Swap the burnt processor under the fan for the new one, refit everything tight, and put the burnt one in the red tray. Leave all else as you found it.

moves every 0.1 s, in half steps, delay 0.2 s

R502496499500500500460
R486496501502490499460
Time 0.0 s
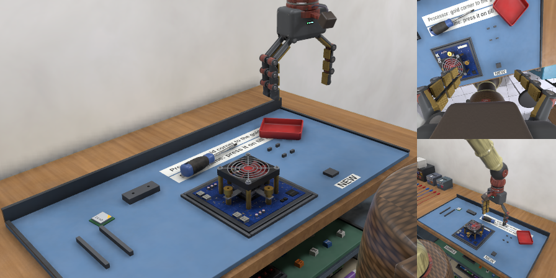C525 R545595502500600499587500549132e579453435

R462496504503476498460
R435498505506460495500
R414498506507448492460
R402498508507440489460
R399498507507436489460
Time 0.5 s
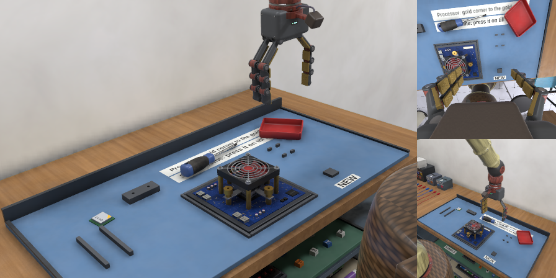C525 R532595504504600504571495570112e572455436

R399496507505436491460
R401494509504438489460
R401496509505438486464
R402498508503438485500
R412500508502444486500
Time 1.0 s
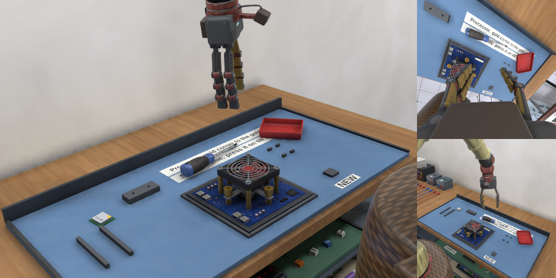C525 R507595506511599511525486596070e559459439

R429502507501452489500
R452518504500456490500
R474536502500456487500
R488562501501452484500
R496584501499446483500
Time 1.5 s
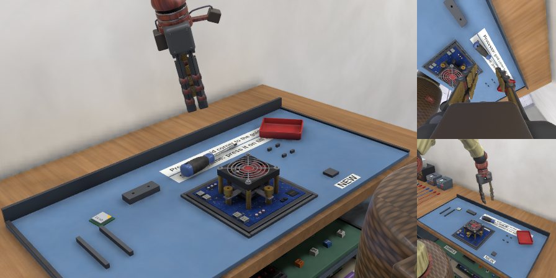C525 R488598508517597519476486596048e544467441

R500594500498444481500
R504594499497446480500
R504578499496454482500
R504558499497464487500
R504530499499478493500
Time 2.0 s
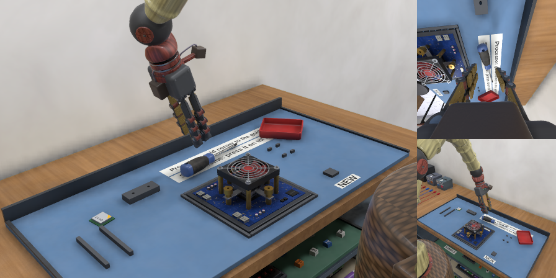C525 R486621508523594526433497574048e532480446

R503510498
hold
hold
R503496500
hold
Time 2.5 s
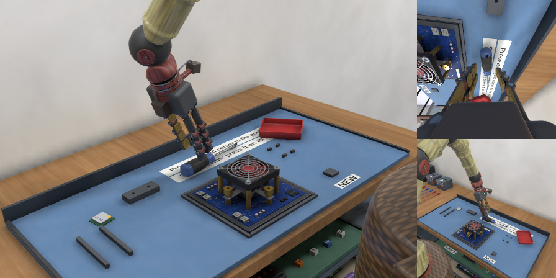C525 R487627508524593528423501564048e528485447

hold
R504492499
R507492499
hold
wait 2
R499514498500498500500
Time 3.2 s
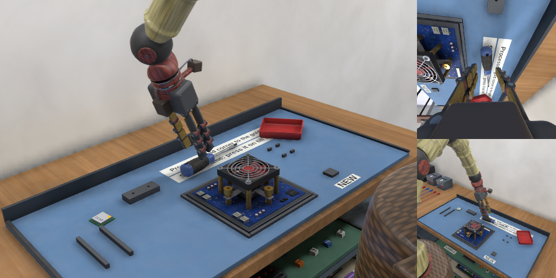C525 R487627508524593528423500564048e529484447

R499532498
R502540499
R501532502
R503528500
R503522498
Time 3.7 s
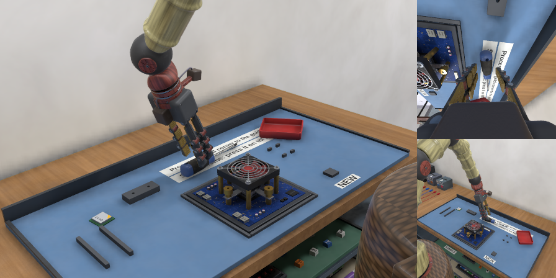C525 R486633508524593528423501564048e527488448

R503512498
hold
hold
R504496499501500502482
hold
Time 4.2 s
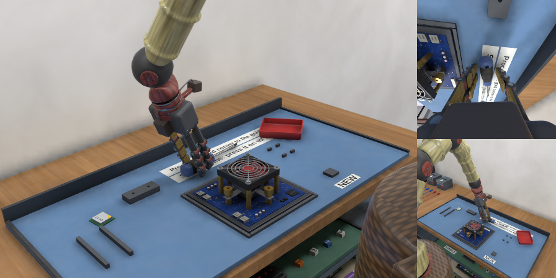C525 R487638508524593528423501564048e525492450

R502496499
hold
hold
hold
hold
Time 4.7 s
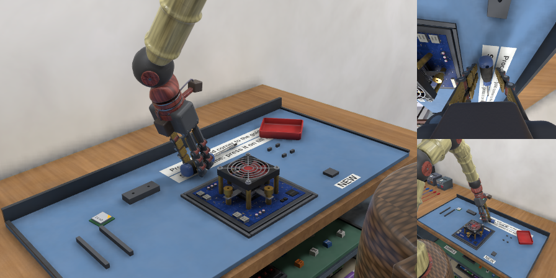C525 R487638508524593529423500564044e525492449

hold
hold
R504496499500500500496
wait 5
R502472499
R502444499
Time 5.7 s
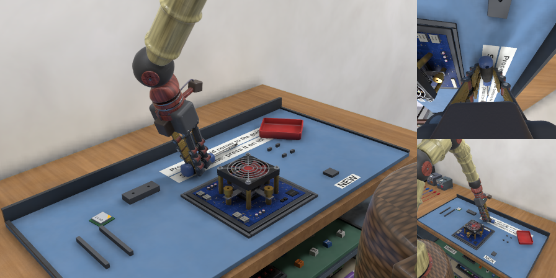C525 R487638508524593529423500564033e525492449

R501412494495498504500
R504398489489500509500
R499392483478500517500
R498398474468500525500
R497412470462500530500
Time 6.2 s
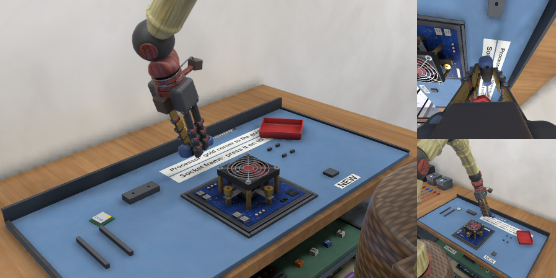C525 R486623507520594526423499563033e532481446

R497424467461500531500
R495436464461500531500
R492446458462500532500
R493456455462500532500
R493462455463500531500
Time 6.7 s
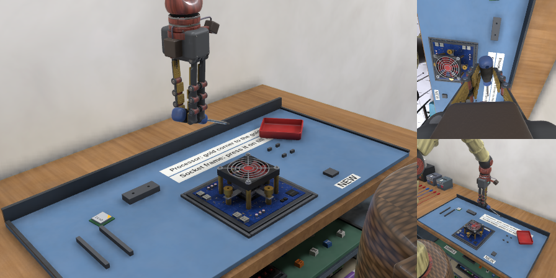C525 R485601499496600495423500564033e548467445

R494466457462500530500
R494470454461500531500
R493474452462500532500
R493478452462500532500
R496476452462500532500
